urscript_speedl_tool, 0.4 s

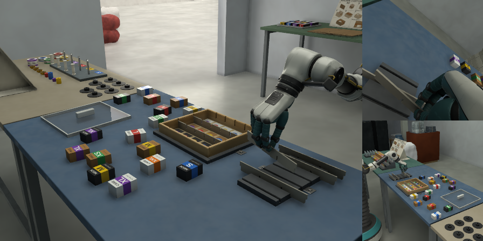R 218 414 842, -1 100 1, -85 -1 -53, 0, tips 16 41 124, 22 56 124, 4 53 122, -10 40 66, -22 39 60. Base. Camera 499, -1 38 93, 100 2 0

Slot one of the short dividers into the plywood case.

speedl(in_tool([-0.158, 0.004, 0.002, 0.02, -0.04, 0.73]), a=5)
rq_move(255)
set_thumb([0.000, 0.000, 0.000])
set_index([0.000, 0.000, 0.000])
set_middle([0.000, 0.000, 0.000])
set_ring([0.000, 0.000, 0.000])
set_little([0.000, 0.000, 0.000])
set_base([0.000, 0.000, 0.000])
